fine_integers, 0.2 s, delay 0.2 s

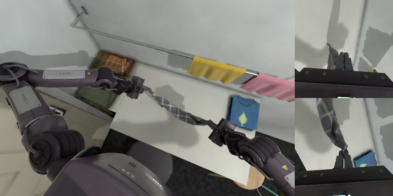R 457 -170 277, 34 24 -91, 94 -4 34, 3. L 445 234 285, 49 -25 -84, 87 9 48, 2. Base. Camera 239 10 988, 22 25 -94, 55 -83 -9
45678,-16957,27678,21260,21188,6363,336,44521,23392,28535,18028,18441,2268,201,0,0,0

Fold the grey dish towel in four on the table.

44110,-21684,27723,21963,20180,6304,87,45891,18701,28565,18702,17745,1963,0,-2,1069,746
